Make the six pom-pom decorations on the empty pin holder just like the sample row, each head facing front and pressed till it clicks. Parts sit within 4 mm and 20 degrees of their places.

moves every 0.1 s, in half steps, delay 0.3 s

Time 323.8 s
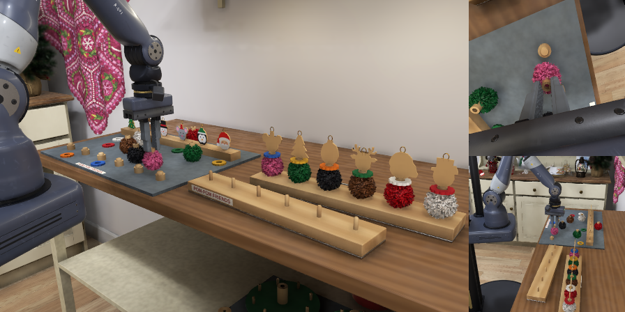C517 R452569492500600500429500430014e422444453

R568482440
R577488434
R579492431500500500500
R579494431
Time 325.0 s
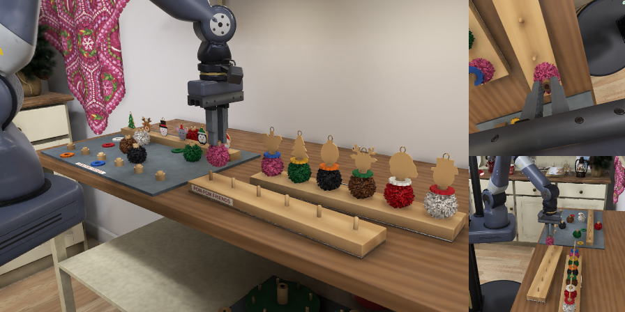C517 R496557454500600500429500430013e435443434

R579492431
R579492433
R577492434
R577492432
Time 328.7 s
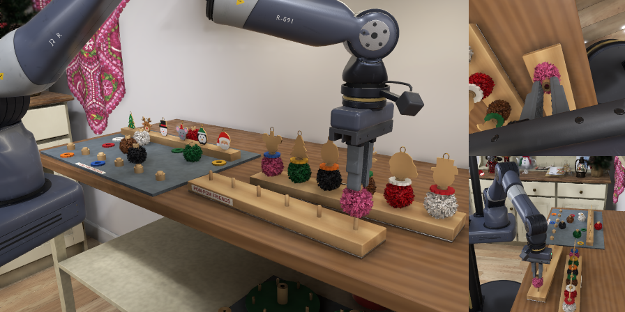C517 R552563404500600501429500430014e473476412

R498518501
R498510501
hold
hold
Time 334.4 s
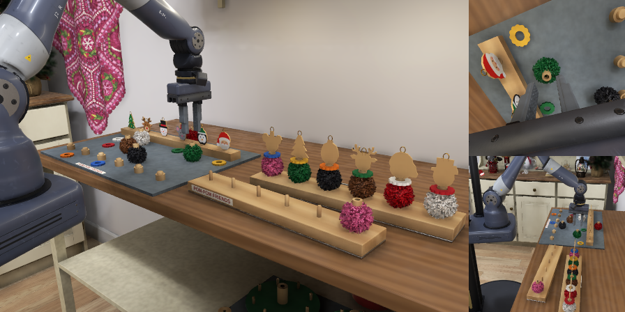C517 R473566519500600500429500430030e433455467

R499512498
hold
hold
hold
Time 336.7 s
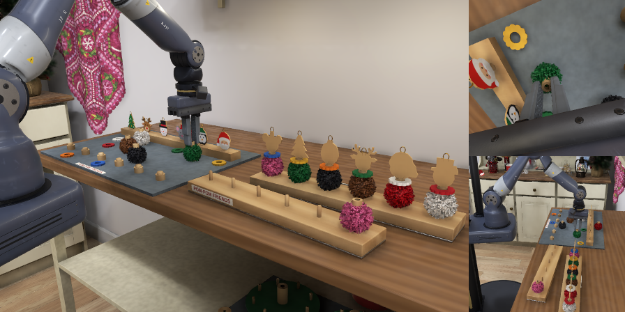C517 R473573519500600500429500430015e435458469

R552482415
R558488409500500500497
R559490406500500500496
R559490406498500501509
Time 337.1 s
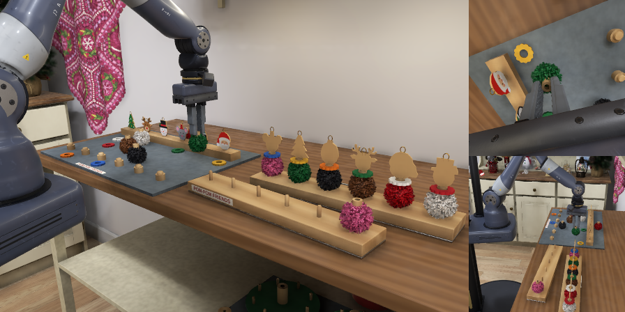C517 R479565510500600501429501430014e435453461

R557490407
R560490407
R558490409
R557490407
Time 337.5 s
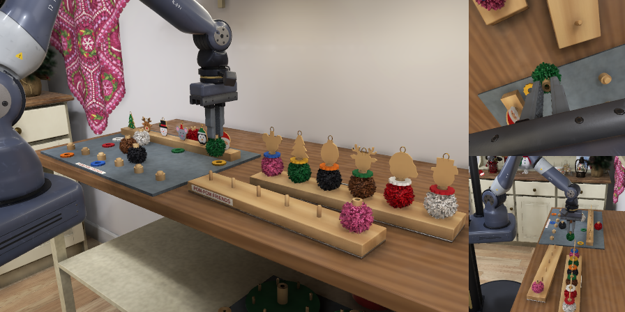C517 R491563493500600501429500430014e440451451

R557490407
R560490407
R560492407
R560492407502500499500
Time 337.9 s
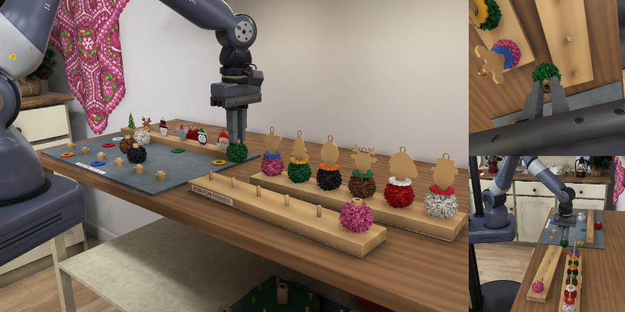C517 R505560470499600500429500430014e445451442

R558490409
R554492413
R550496418
R545500429
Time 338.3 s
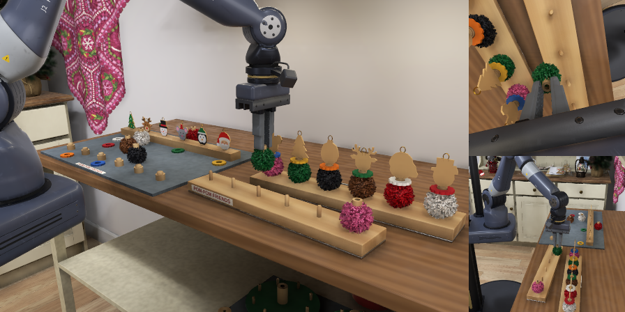C517 R519559450500600501429500430014e451453433

R537504439
R529510453
R525510461
R516510473
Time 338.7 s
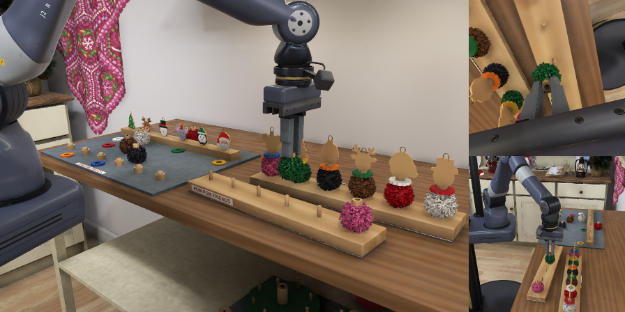C517 R530558432500600501429500430014e458457426

R510506482
R504504491
hold
hold
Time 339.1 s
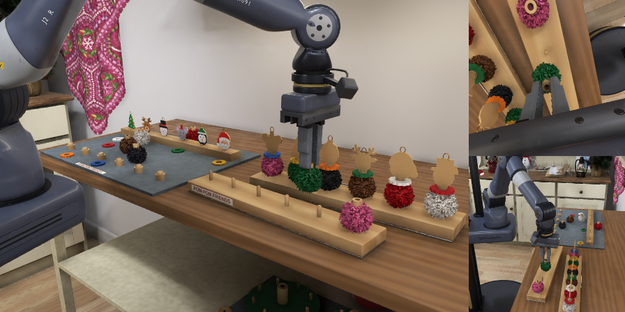C517 R536560424500600501429500430014e462461422

hold
hold
hold
R498498504
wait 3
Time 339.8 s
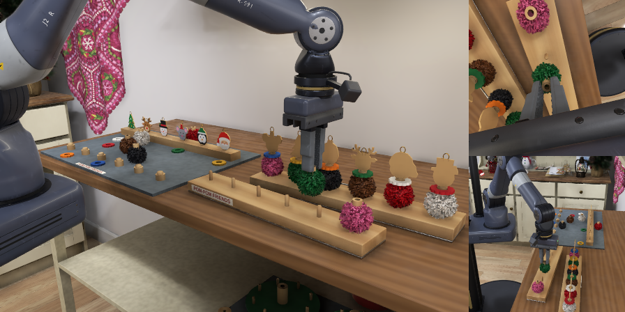C517 R536561422500600500429500430014e463462421

R502502492
R506504484
R507504481
R508506483
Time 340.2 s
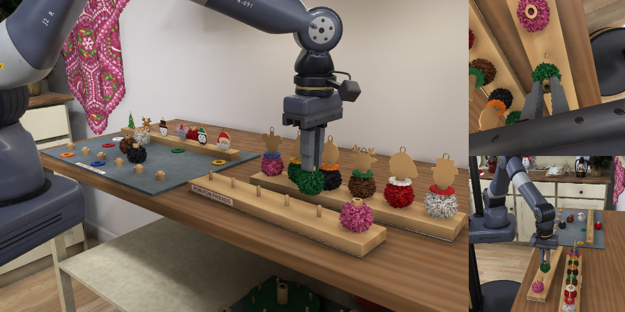C517 R536561422500600500429500430014e463462421

R506508484
R506510487
R504514491
R501518497
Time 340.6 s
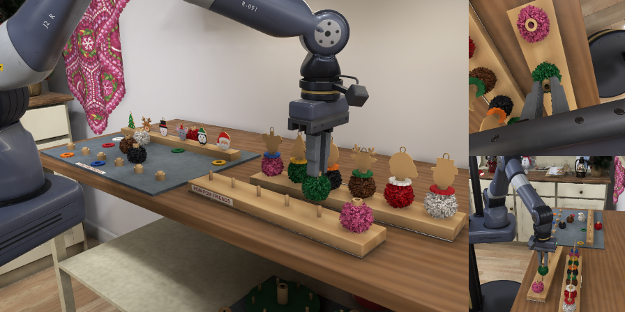C517 R539562418500600500429500430014e464463420

R497520499
R498520501
R498518501
R498516501
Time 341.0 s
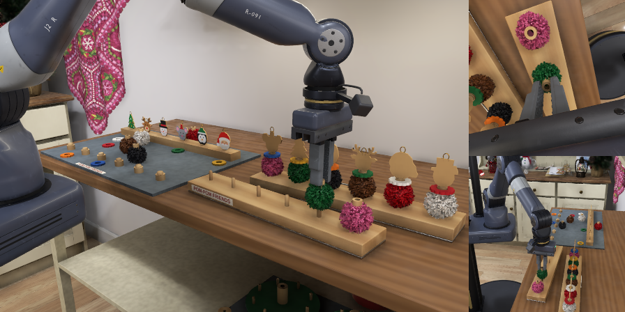C517 R539566417500600500429500430014e466465419

hold
hold
hold
R498500501500500500516
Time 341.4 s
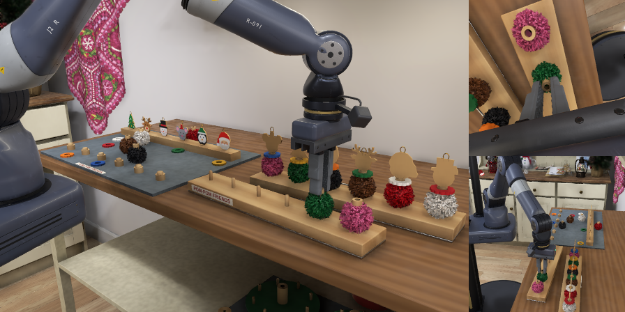C517 R539570417500600500429500430014e467467419

hold
hold
hold
hold
hold
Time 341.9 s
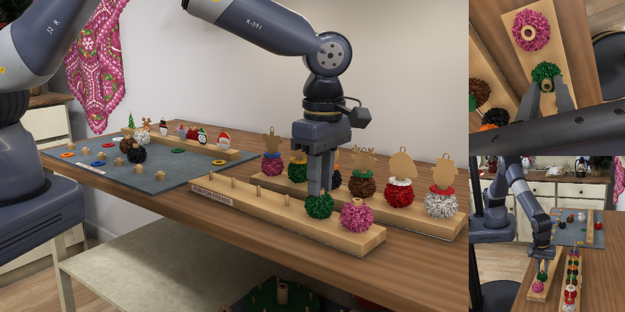C517 R539570417500600500429500430028e468467419

R497482499
R495464503
R480458517
R465462534
R446474553
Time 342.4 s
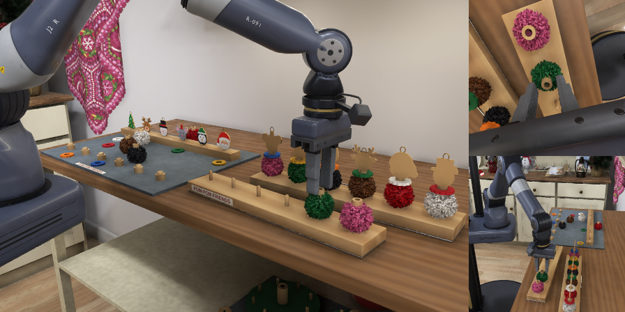C517 R539569417500600500429500430030e467467419

R431486567
R424492574
R424494574
R424496574
